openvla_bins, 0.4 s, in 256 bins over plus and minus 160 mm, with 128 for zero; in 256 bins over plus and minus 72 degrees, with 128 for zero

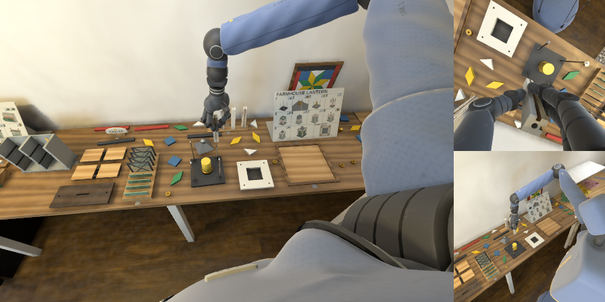R -48 -117 877, -5 64 77, -87 35 -35, 7, tips 0 -17 176, 15 5 177, -15 20 178. Base. Camera 886, 0 -64 -77

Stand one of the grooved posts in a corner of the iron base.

128 162 170 128 127 126 0 128 128 128 128 128 128 128 128 128 128 128 128
